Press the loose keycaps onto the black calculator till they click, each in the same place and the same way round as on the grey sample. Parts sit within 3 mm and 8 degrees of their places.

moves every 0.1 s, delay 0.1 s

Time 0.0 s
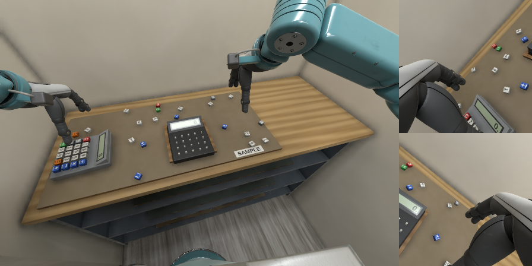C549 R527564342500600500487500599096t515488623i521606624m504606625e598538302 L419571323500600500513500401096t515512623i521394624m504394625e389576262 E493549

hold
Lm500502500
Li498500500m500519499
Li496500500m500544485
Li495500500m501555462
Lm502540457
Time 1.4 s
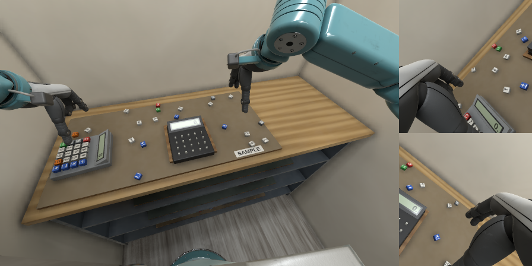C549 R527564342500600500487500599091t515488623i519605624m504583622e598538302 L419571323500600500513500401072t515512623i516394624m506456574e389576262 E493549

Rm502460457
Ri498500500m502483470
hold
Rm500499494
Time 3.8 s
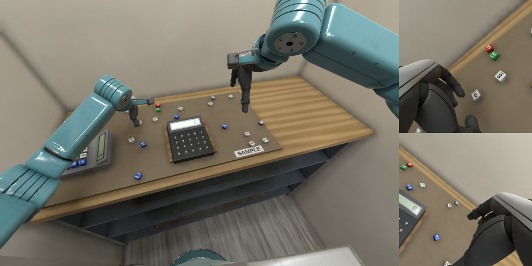C549 R527564342500600500487500599072t515488623i516605624m506544574e598538302 L439611366500600499538499407020t516478606i517430608m506457574e414578280 E493549

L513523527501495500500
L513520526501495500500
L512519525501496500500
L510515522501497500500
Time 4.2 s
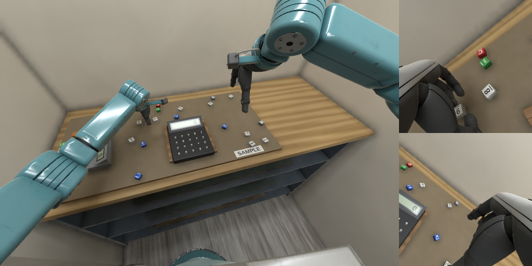C549 R527564342500600500487500599072t515488623i516605624m506544574e598538302 L444620377500600500544500410020t516478606i517428607m506456574e427575287 E493549

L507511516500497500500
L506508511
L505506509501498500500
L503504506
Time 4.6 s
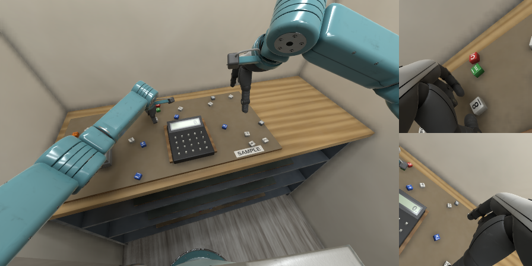C549 R527564342500600500487500599072t515488623i516605624m506544574e598538302 L447624383500600499547500412020t516478606i517428607m506456574e437569291 E493549

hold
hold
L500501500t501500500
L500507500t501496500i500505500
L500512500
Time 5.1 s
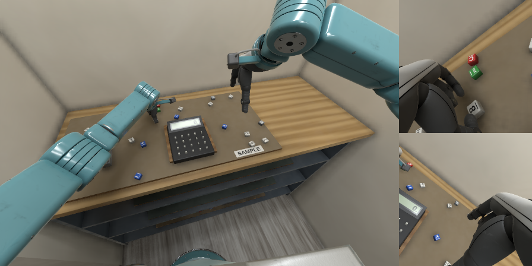C549 R527564342500600500487500599072t515488623i516605624m506544574e598538302 L447625383500600500547500412020t517478606i517428607m506456574e438568291 E493549

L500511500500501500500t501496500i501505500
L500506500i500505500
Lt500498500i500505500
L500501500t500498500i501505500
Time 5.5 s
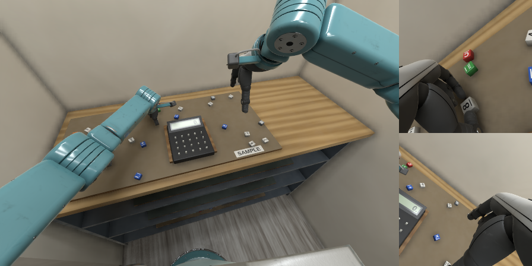C549 R527564342500600500487500599072t515488623i516605624m506544574e598538302 L447629383500600500547500412012t518473606i517435608m506456574e439569291 E493549

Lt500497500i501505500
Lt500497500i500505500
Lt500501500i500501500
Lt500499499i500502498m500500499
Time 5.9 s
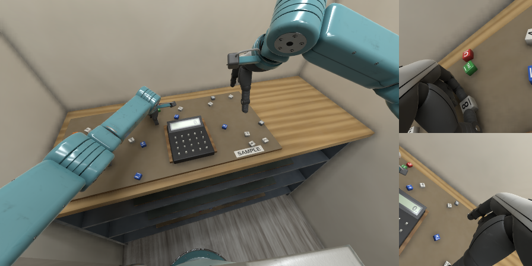C549 R527564342500600500487500599072t515488623i516605624m506544574e598538302 L447629383500600500547500412008t517471607i518439608m506456574e440569291 E493549

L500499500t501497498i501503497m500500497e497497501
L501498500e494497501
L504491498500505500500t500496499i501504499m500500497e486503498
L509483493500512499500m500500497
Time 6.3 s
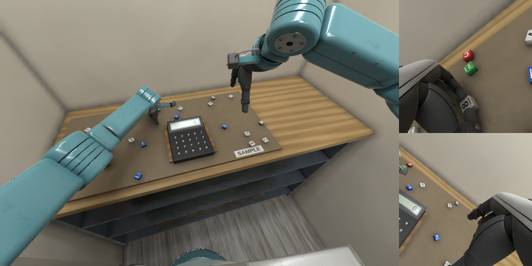C549 R527564342500600500487500599072t515488623i516605624m506544574e598538302 L447628383500600500546500411007t518470606i518439607m506456571e437569291 E493549

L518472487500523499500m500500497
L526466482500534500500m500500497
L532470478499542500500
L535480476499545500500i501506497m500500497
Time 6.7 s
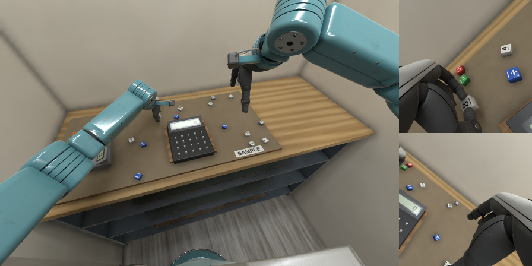C549 R527564342500600500487500599072t515488623i516605624m506544574e599538302 L456616377500600501509501400007t518469606i518438608m506456567e424573287 E493549

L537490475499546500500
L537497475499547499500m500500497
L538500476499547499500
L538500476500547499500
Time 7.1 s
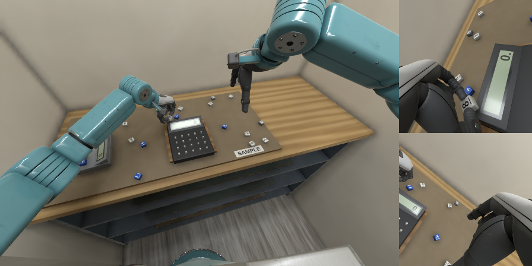C549 R527564342500600500487500599072t515488623i516605624m506544574e599538302 L471612366499600500445500416007t518469607i518438608m506456564e421573286 E493549

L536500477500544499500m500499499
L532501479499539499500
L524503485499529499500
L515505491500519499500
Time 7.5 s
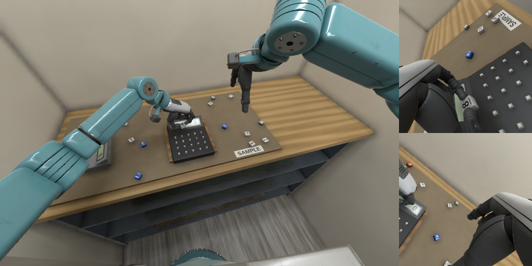C549 R527564342500600500487500599072t515488623i516605624m506544574e598538302 L486613357500600500407500462007t518469607i518438608m506455563e429571289 E493549

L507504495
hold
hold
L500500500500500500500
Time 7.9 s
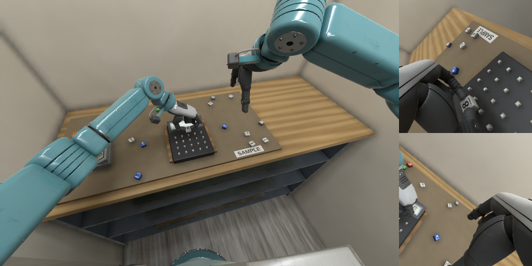C549 R527564342500600500487500599072t515488623i516605624m506544574e598538302 L488614355500600500404501473007t518469607i518438608m506455563e430571290 E493549

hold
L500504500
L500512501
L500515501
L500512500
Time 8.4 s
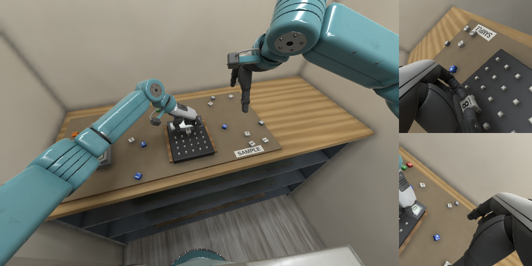C549 R527564342500600500487500599072t515488623i516605624m506544574e598538302 L488618356500600500404500473007t518469607i518438608m506455563e432572289 E493549

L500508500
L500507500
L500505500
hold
